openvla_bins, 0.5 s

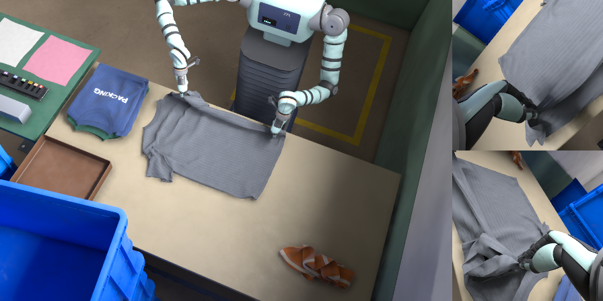R -191 -259 2084, -4 33 94, 2 94 -33, 0, tips 11 34 105, 18 38 104, 4 42 106. L 222 -86 2101, 5 24 97, 37 -90 21, 0, tips 13 -32 105, 18 -44 106, 5 -43 103. Base. Camera 2671, 5 -47 -88

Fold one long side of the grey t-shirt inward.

106 187 128 138 141 152 0 128 128 128 128 128 128 128 128 128 120 150 129 148 135 125 0 128 128 128 128 128 128 128 128 128 128 128 128
